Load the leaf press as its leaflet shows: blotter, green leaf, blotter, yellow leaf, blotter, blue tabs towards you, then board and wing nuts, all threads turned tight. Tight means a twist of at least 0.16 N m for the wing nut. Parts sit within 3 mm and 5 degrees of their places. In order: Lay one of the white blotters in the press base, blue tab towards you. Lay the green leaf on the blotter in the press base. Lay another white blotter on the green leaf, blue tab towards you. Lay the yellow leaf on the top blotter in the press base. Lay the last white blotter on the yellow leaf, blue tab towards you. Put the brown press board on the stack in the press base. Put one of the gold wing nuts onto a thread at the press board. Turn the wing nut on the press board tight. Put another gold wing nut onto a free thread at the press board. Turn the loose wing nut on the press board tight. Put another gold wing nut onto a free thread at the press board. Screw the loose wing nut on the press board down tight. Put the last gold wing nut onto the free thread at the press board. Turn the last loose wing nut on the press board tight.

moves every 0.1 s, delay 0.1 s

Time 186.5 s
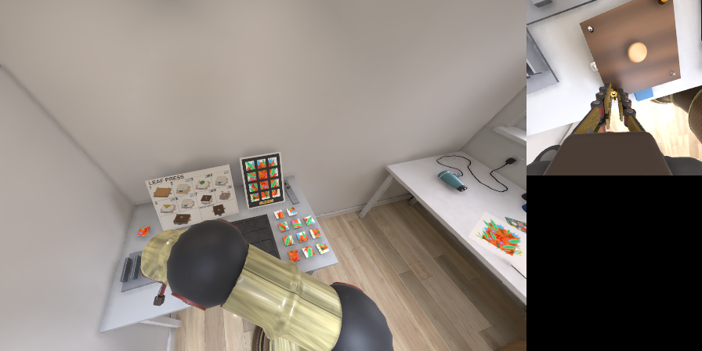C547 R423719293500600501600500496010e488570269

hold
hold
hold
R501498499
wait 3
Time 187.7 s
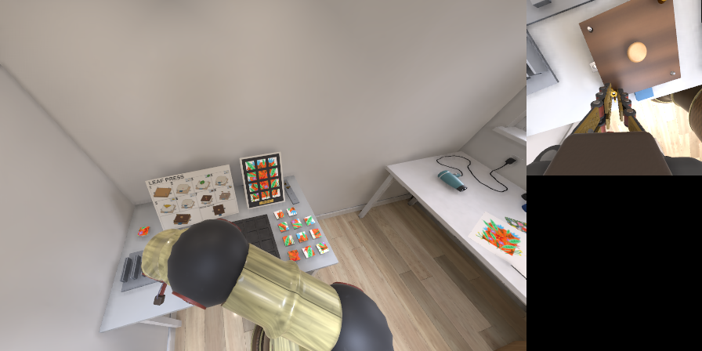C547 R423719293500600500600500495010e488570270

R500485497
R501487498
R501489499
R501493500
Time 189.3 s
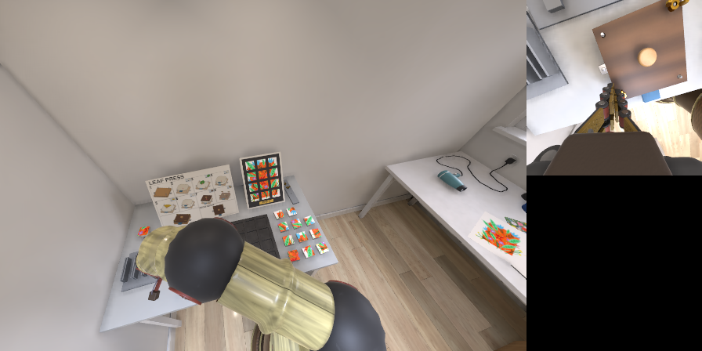C547 R419718297500600499600500496000e486571272

R528499501
R524498483
R519499469
R503498462
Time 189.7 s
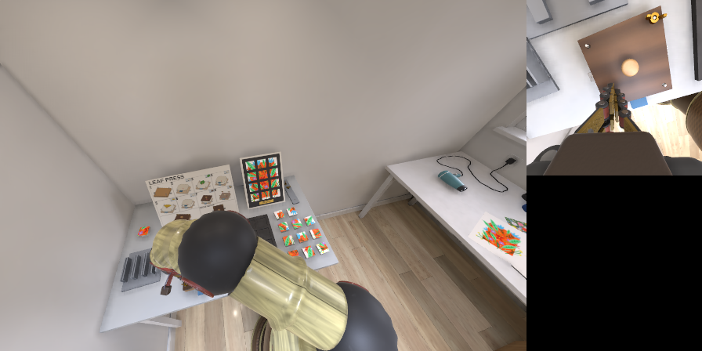C547 R427718298499600500600501495000e491568272

R488498465
R478499480
R473500497
R476498517
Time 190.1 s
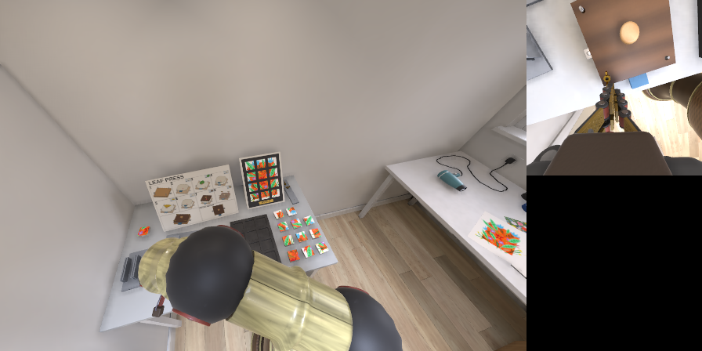C547 R424718286500600500600500496000e488568267

R486498530
R502498536
R515498531
R525497517
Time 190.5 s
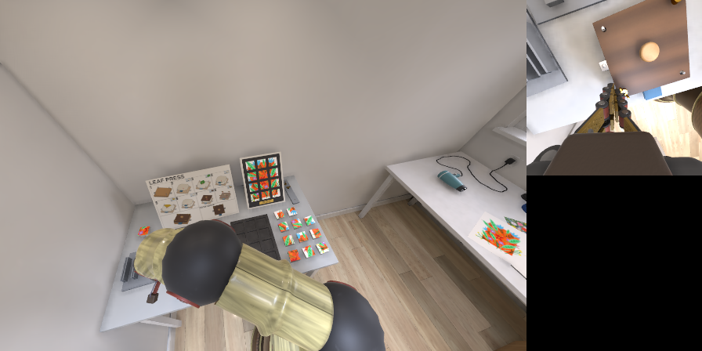C547 R419718296500600499600500496000e486571272

R529498500
R523498481
R518500467
R502500462
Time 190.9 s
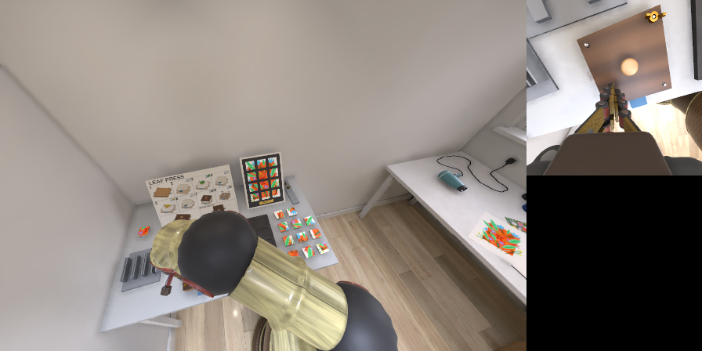C547 R427718297499600499600501495000e491568272

R486499466
R477499482
R473499501
R478498520
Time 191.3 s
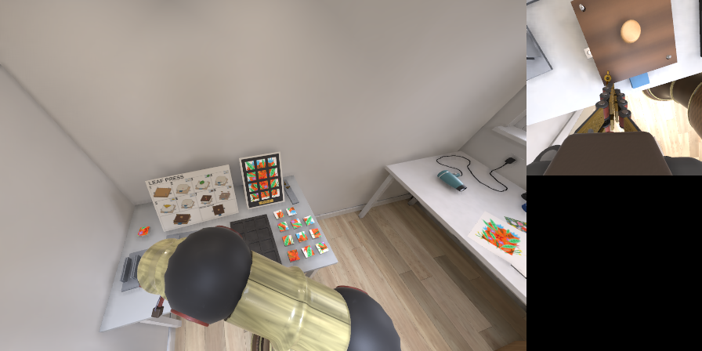C547 R424718286500600500600500496000e488568267

R489498532
R504497535
R517497530
R526498514
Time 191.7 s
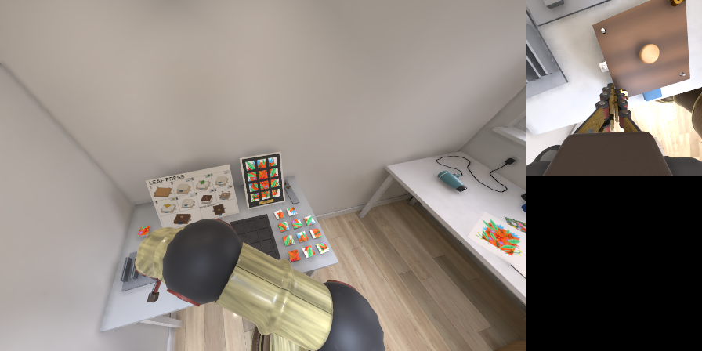C547 R419718297500600499600500496000e486571272

R529499496
R522498478
R515500465
R499500461
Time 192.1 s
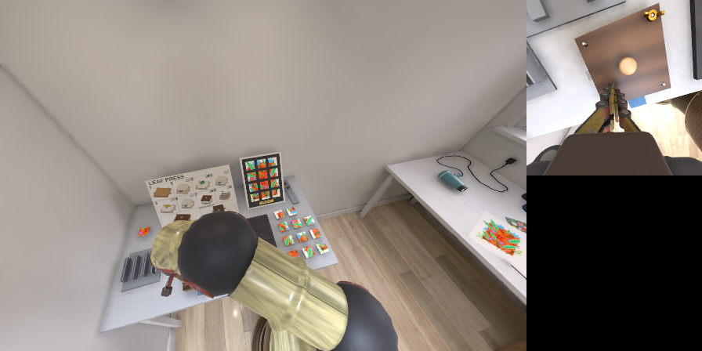C547 R428718297499600500600501495000e491568271

R484499469
R476499486
R473498503
R479498521
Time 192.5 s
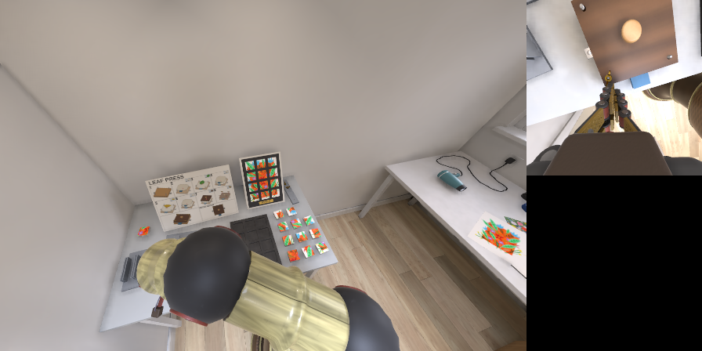C547 R423719286500600500600500496000e487569267

R491498533
R506498535
R518497529
R527498511
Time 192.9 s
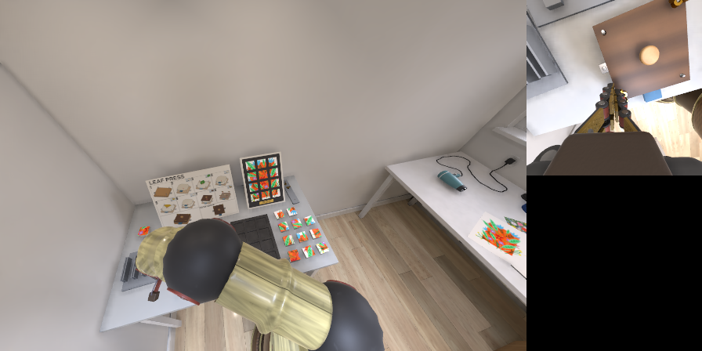C547 R419718297500600499600500496000e486571272

R527497495
R518492490
R509488494
R501489498
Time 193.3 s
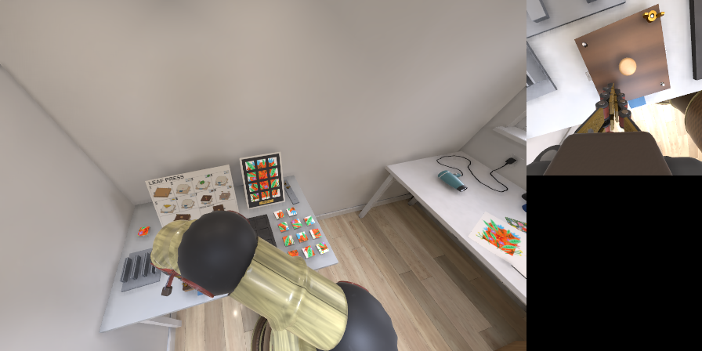C547 R428717298499600499600501496000e491568272

hold
hold
R500498498500490500525
R499497496501479500500
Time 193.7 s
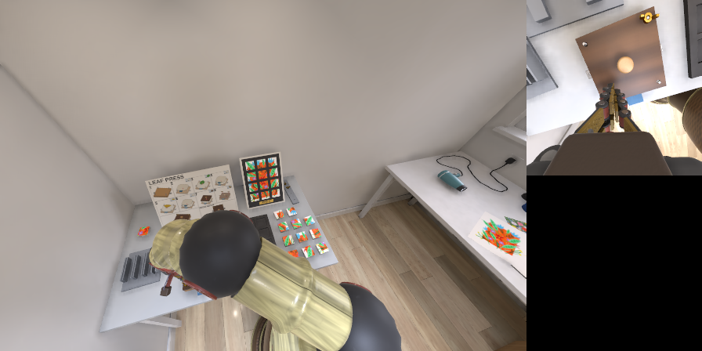C547 R428715298500600499600500496000e492567272

R497497495501465499500
R495498493501453499500
R494499493500447500500
R495499493500446500500
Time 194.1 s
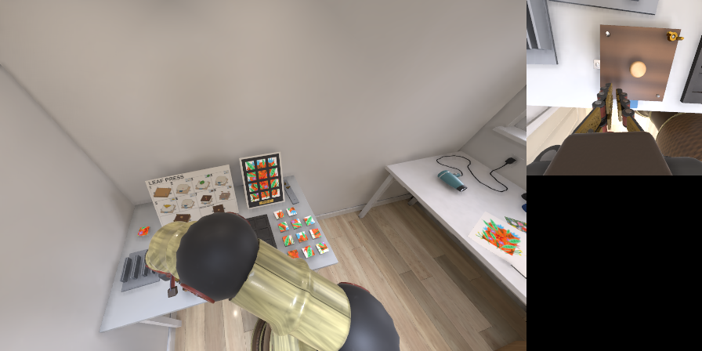C547 R426715297500600500590500543011e491567271

R496498493501447500500
R496499493501449500500
R497503494500460500500
R498508496500474500500
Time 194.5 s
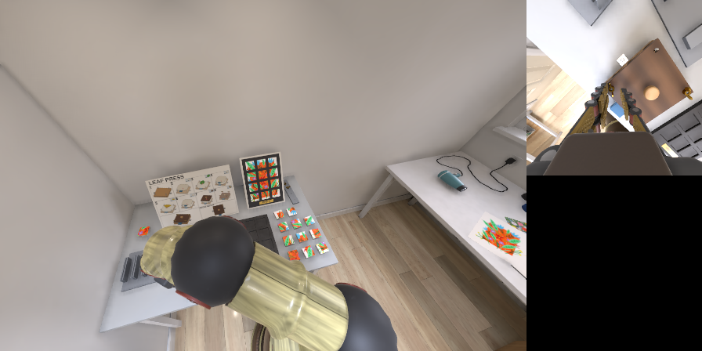C547 R424715294500600500535500594025e489568270

R499509498500488500500
R500507499500496500500
R501503499
hold
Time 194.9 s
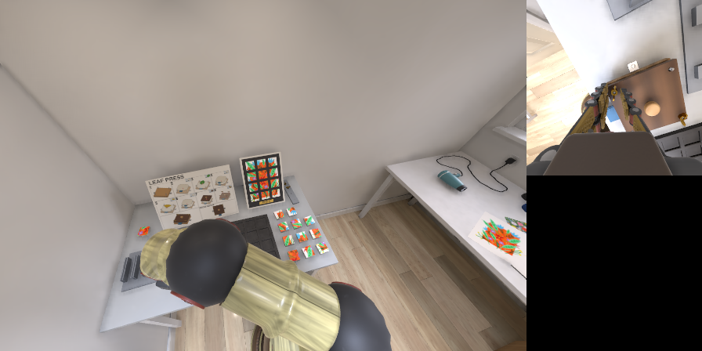C547 R423719293501600500511500599025e487570270

hold
R501498499500503500475
R501499499500509500500
R501499500500527500500
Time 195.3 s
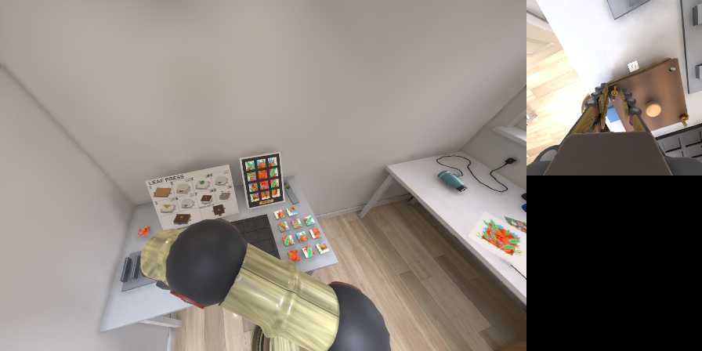C547 R423719293501600500512500599025e487570270

R501498500500545501500
R501498499500555501500
R502498499500557500500
R501498498500556500500
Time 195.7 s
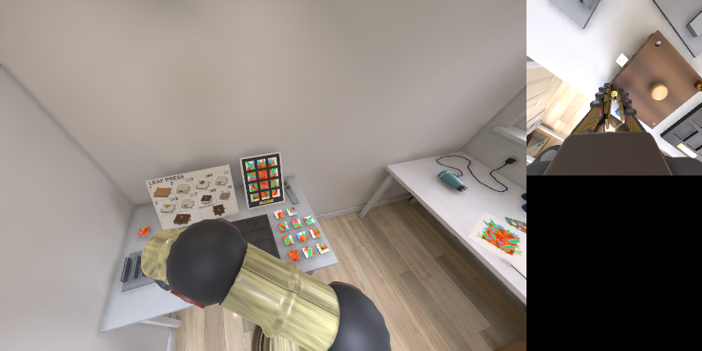C547 R423720294500600500564500577012e487570270

R501498498500556500500
R501498498499557501500
R501498499499555501500
R501498499500545501500
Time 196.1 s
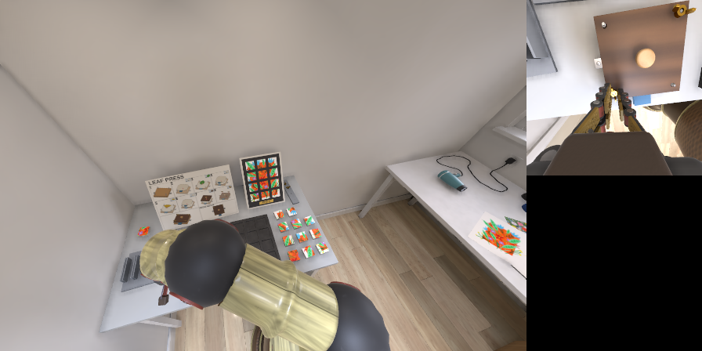C547 R423720293501600500600499505011e487570270

R501498499500535501500
R501498499500530501500
R501497499500528501500
R501497499500528501500
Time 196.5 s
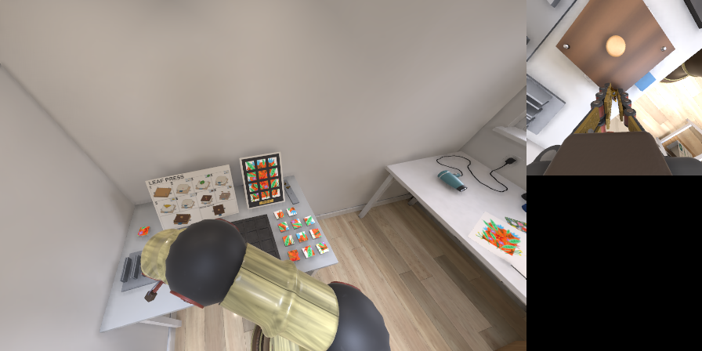C547 R423720293501600500587499450010e487570270

R501497499500529501500
R501497499500529501500
R501497499500528501500
R501497499500522500500
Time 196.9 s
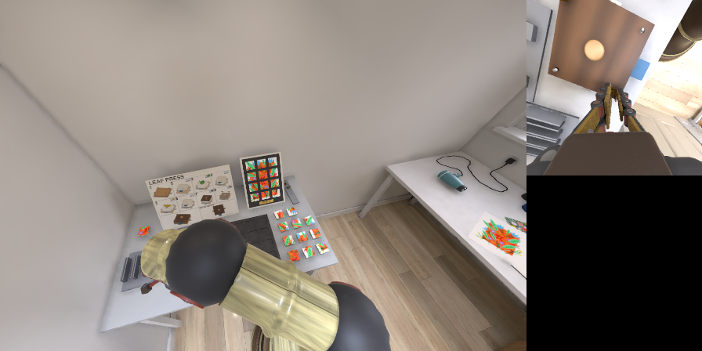C547 R423720293501600500560499420010e487570270

R502498499500493500500
hold
hold
hold
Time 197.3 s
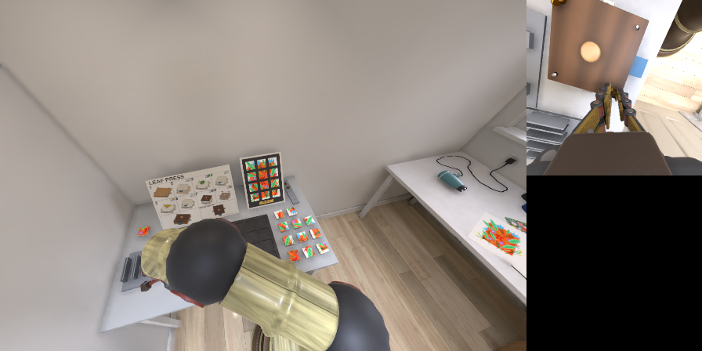C547 R423720293501600499557499418011e487570270

hold
R501498499501501500513
hold
hold
R502497499501502500500
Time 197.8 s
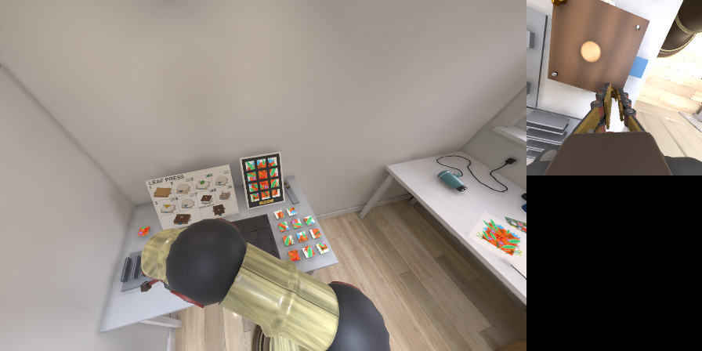C547 R423720293501600499558499418011e487570270

R502495499501501500500
R503492501501499500500
R509485507501497500500
R518478515500496501500
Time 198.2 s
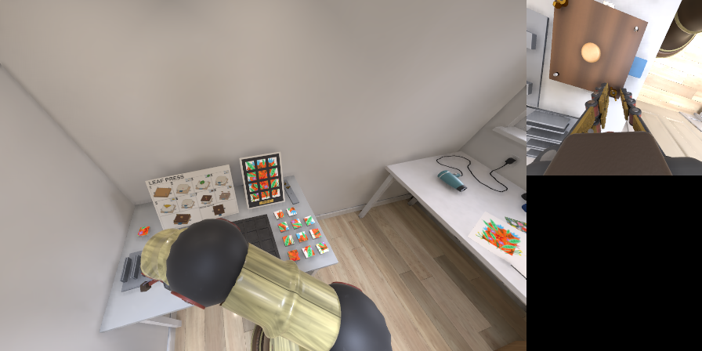C547 R423718294501600500557500418024e488569270

R531473526500493501500
R542472535499491501500
R549474539499491501500
R553477540500491500500
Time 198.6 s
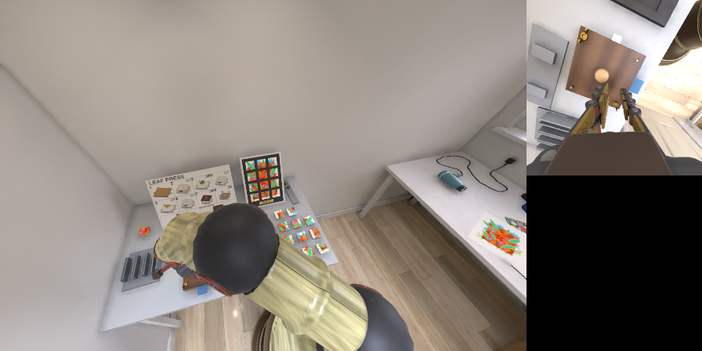C547 R435709304499600499565500424024e499561273

R554481540500491500500
R555483540500491500500
R556486541500491500500
R557488541500492500500
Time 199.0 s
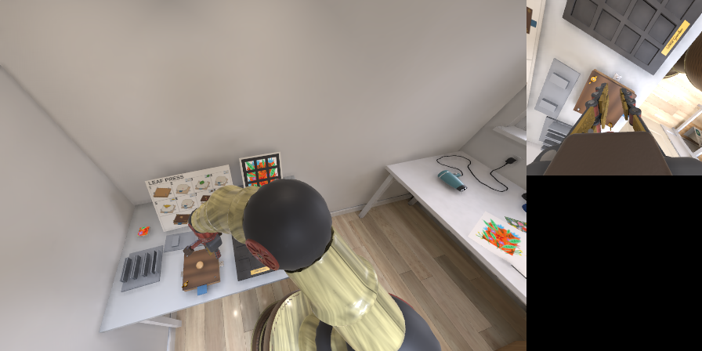C547 R457701321496600498574501433024e515555277

R558491541501493500500
R558492541501493500500
R557494541501493500500
R557495542502493500500
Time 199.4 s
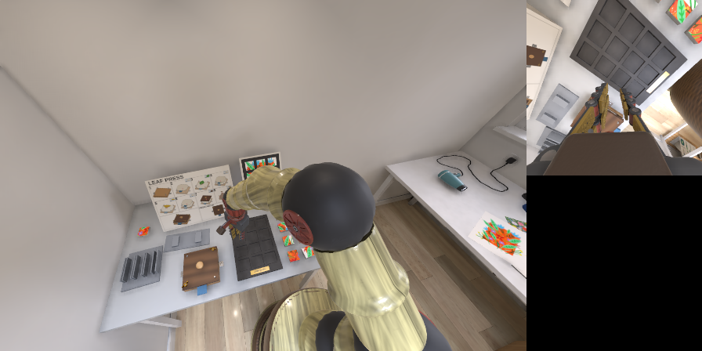C547 R480697338494600497581503442024e526552281

R557497543502492500500
R556499544502491500500
R555501545502491500500
R555502545502490500500
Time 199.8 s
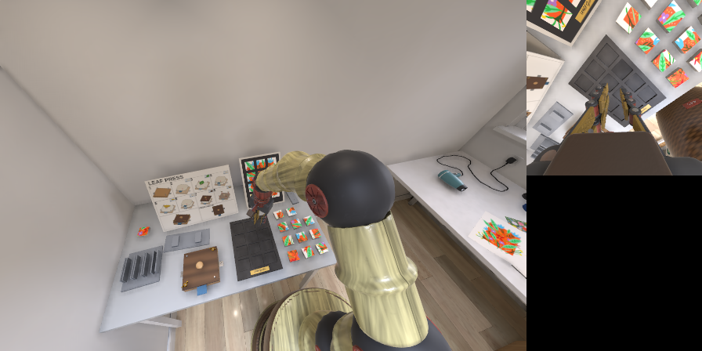C547 R503696356492600497587506452024e535553288

R554503546503489500500
R552505548503488500500
R549508549503487500500
R547510551503486500500
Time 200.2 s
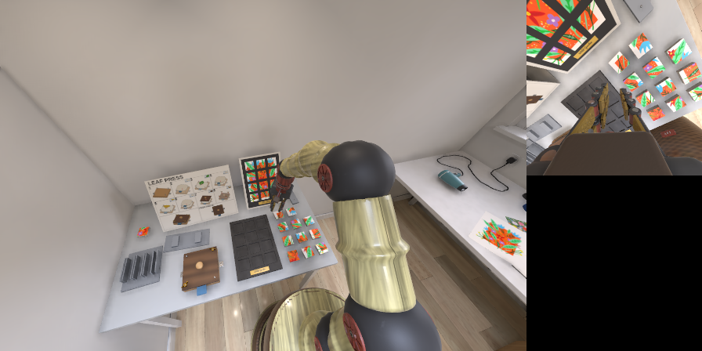C547 R524698375490599498594509466024e543558300

R543512554504484500500
R539513556504483500500
R533516558503484500500
R525518561503487500500
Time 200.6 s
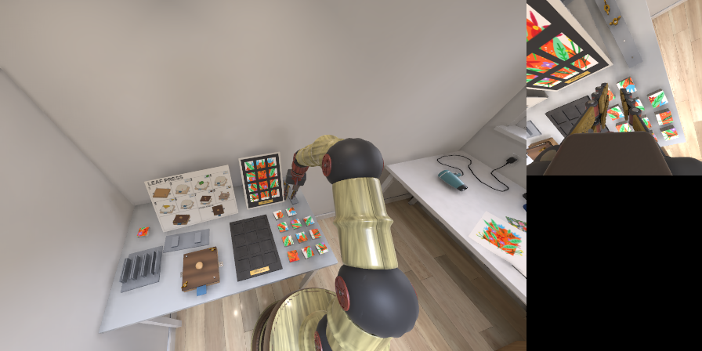C547 R542703397488599499599511488024e550568316

R513521562503491500500
R503523562502495500500
R491523556502496499500
R484521548502497499500
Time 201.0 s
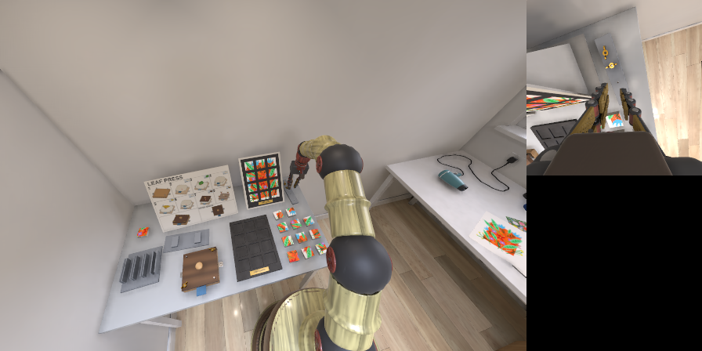C547 R549711423488599499599512503024e554587334

R484514534502498500500
R489507519502498500500
R494502507
hold
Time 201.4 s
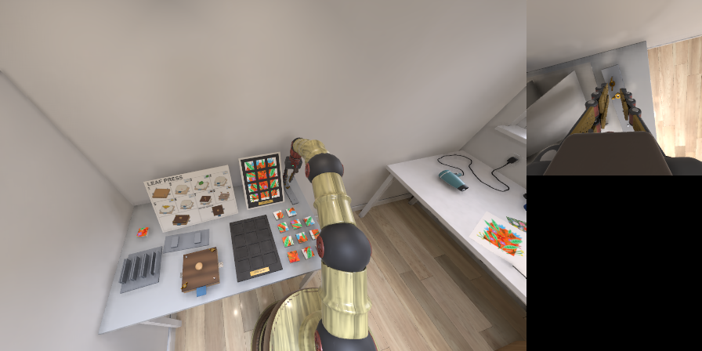C547 R544718438488599499599512507024e551602343

hold
R500499500
hold
hold
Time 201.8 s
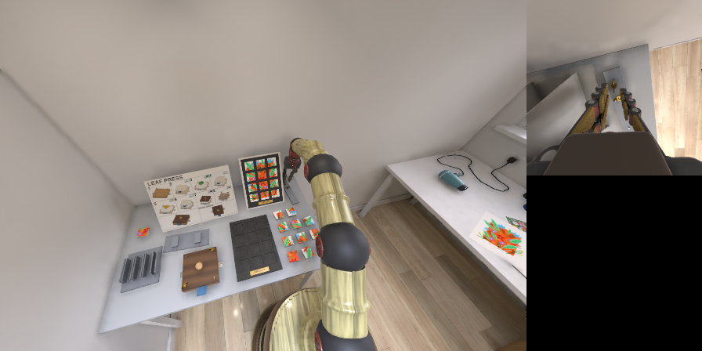C547 R543718439488599500599512507024e551603344

hold
hold
R500503499
R499509500
R499514500499500500500
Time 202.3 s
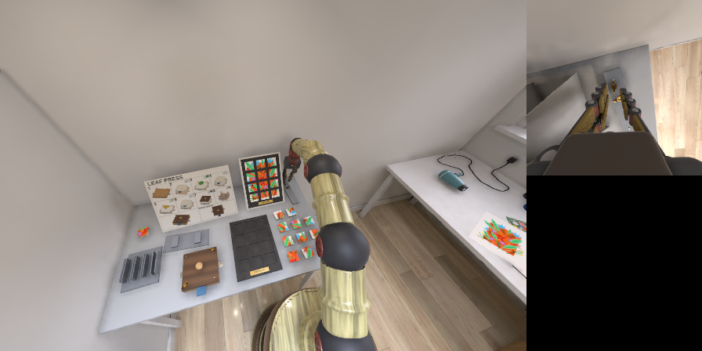C547 R543719439488599500599512507024e551603344

R499516501
R500513500
R500507498
R501501498
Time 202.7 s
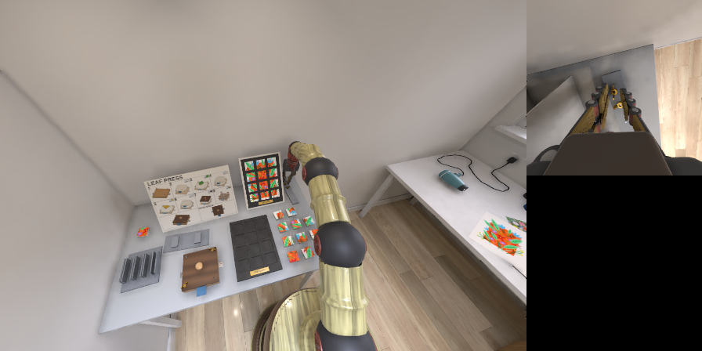C547 R542726440488599499599512507024e550608346

hold
hold
hold
R500498499500500500476
hold
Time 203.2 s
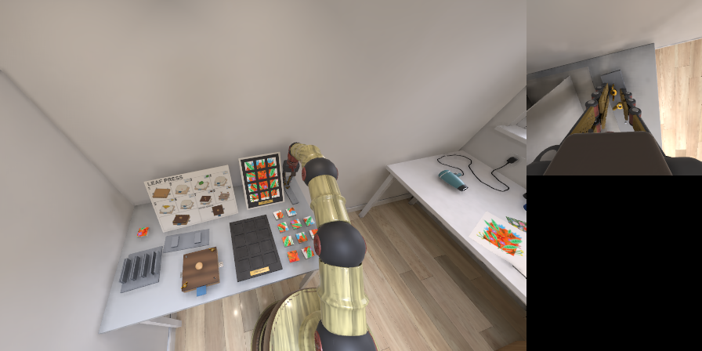C547 R542727440488599499599512507024e550609346

hold
hold
hold
hold
hold
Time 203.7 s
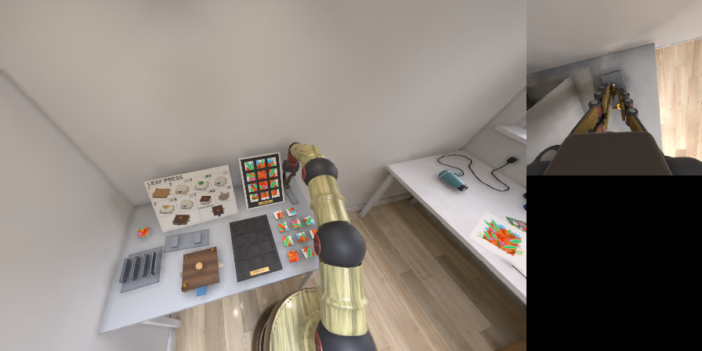C547 R542727440488599499599512507012e550609346

hold
hold
hold
R501499499
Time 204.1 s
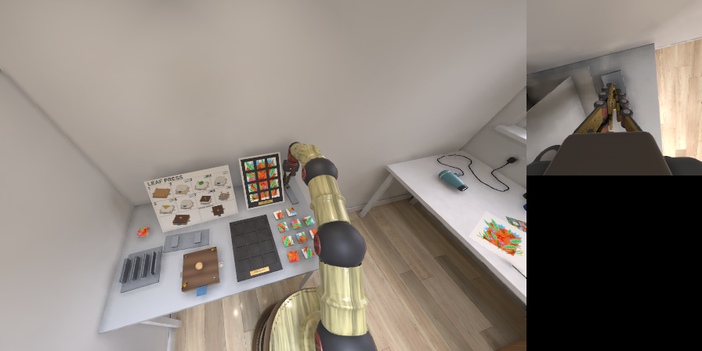C547 R542726440488599499599512507002e550609347

R501497499
R502493497
R506484490
R511475481500501501500
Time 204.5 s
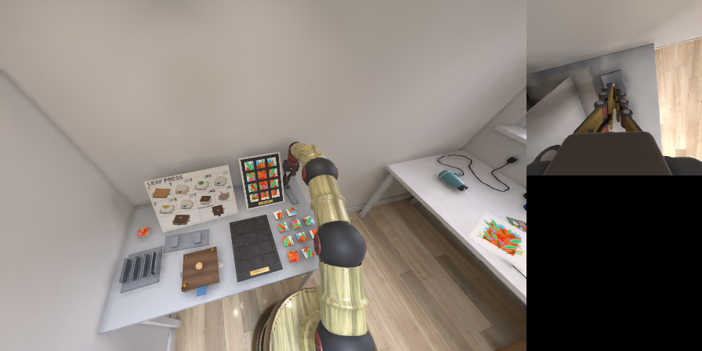C547 R542726440488599499599512507002e551608346

R515469468
R515467456500499500500
R510469447501491498500
R502473442501482498500
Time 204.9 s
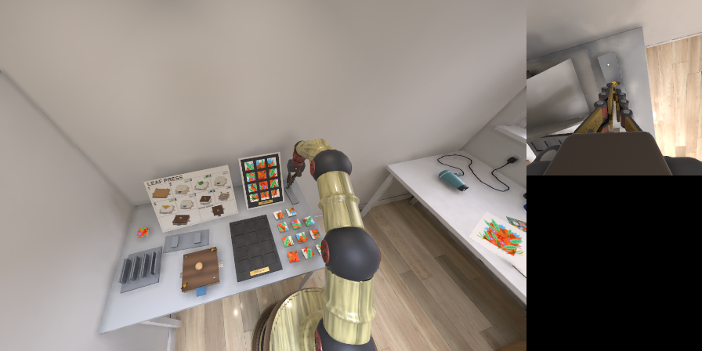C547 R547715427488599501599512507002e553591336

R491479440501472497500
R482484440501464496500
R474489441501459495500
R468492442501456496500
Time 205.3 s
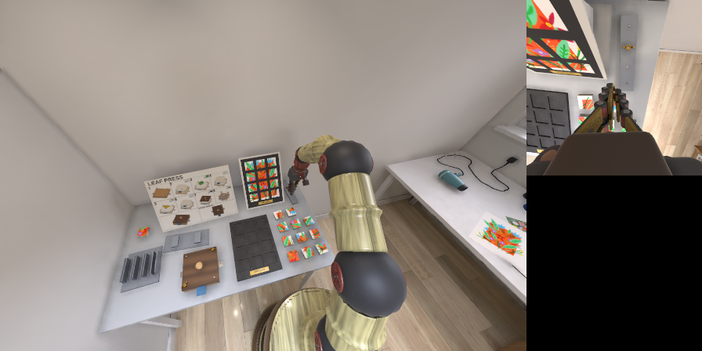C547 R545706403491600501590507543002e550572320

R464496443501455496500
R461498445501455496500
R459500447500459497500
R457501448500465498500
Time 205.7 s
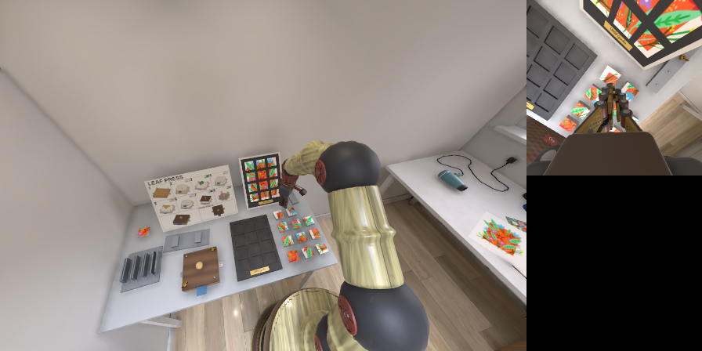C547 R530704380498600500546501589002e542562305

R456503450500473499500
R455504451499479500500
R454504451499482501500
R453505452499483501500
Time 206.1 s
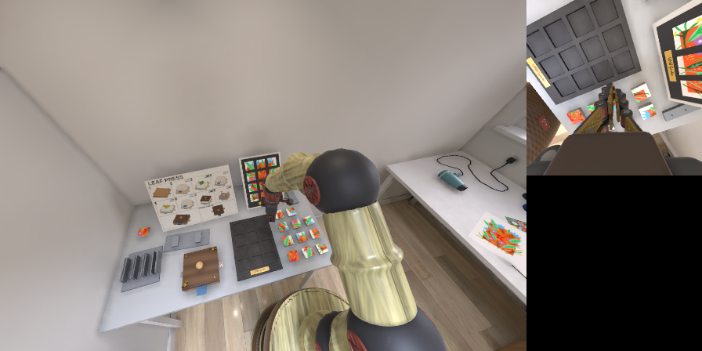C547 R512706359501600501506499600002e535558294

R453506452499484501500
R452506453499484501500
R451505454499483502500
R451506453499482502500
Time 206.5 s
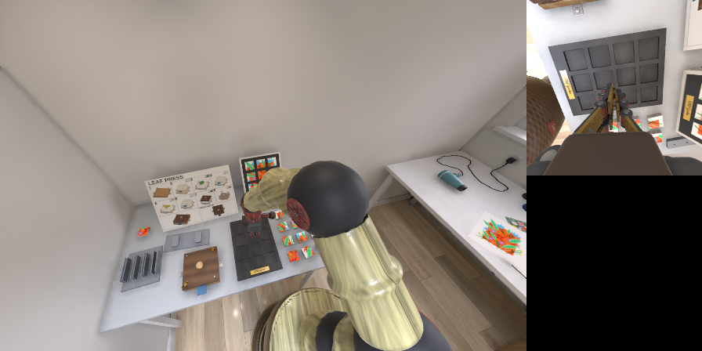C547 R493709340501600501482499598002e526557285

R452506453499482501500
R452506453499483501500
R451505452499483502500
R453505452499483502500
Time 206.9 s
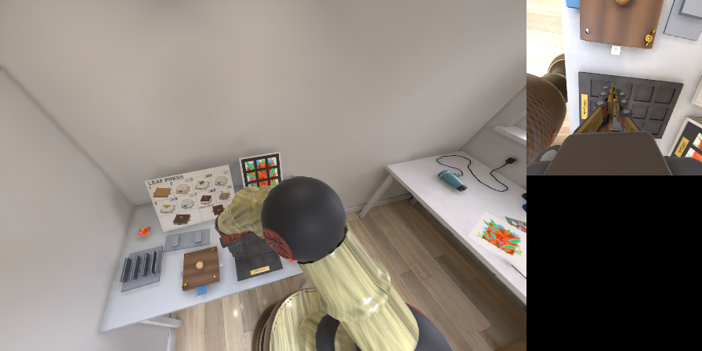C547 R473712321501600501458499591002e517557278

R457503455499484501500
R463502460498486501500
R473500471498490501500
R484499482499494501500
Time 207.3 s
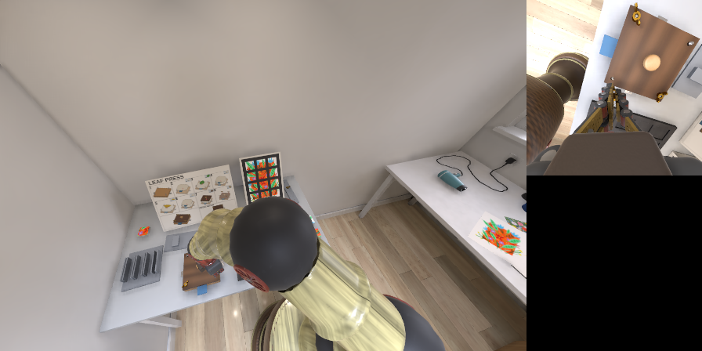C547 R455714303501600501438500578002e508559272

R493499491
hold
hold
hold
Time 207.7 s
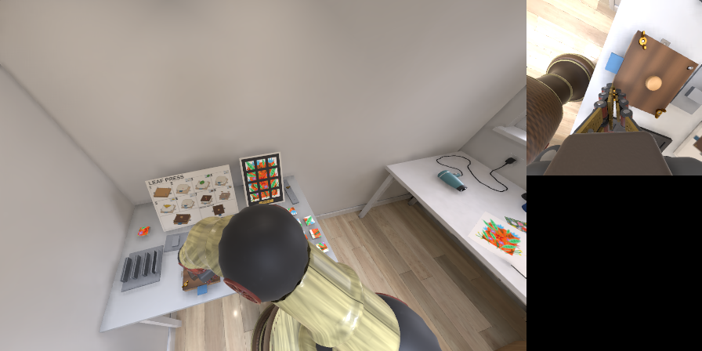C547 R451714298500600500434500575002e506560270

hold
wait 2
R501499500
R502500501
R503501502
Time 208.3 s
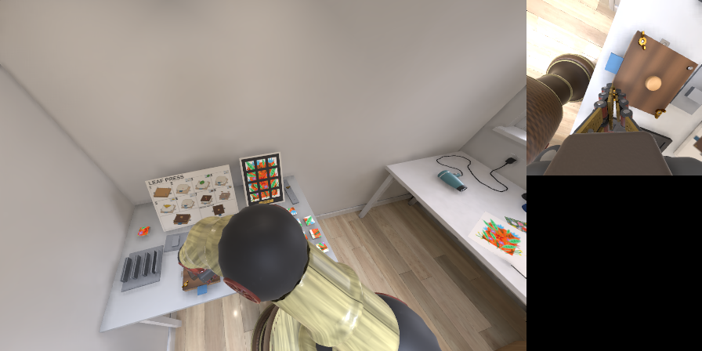C547 R450714298500600500434500575002e505560270

R503501503
R503501503
R503501502
R503501502
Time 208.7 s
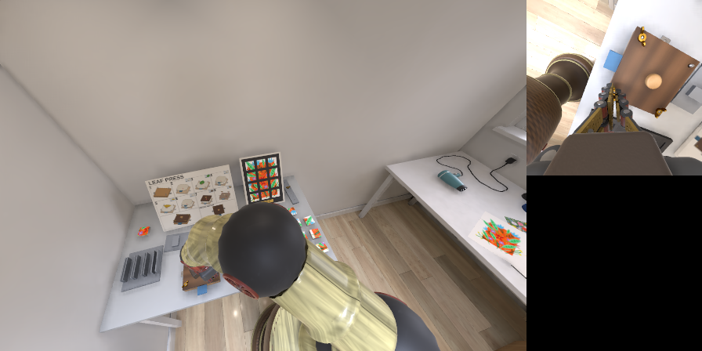C547 R451715300500600500434500575002e505561271

R504501502
R503502502
R502503500
R501504499
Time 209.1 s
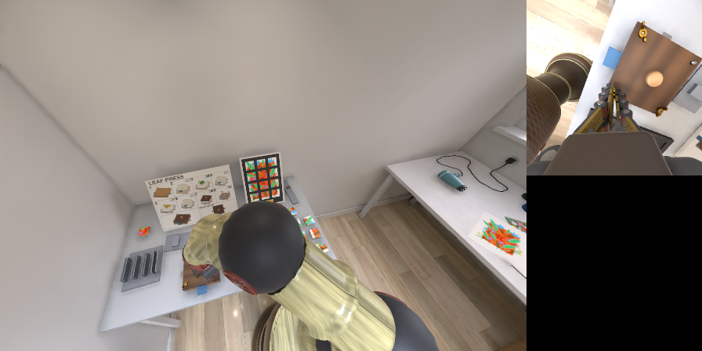C547 R452717301500600500434500575002e505561272

R501504499
R501498499
hold
hold
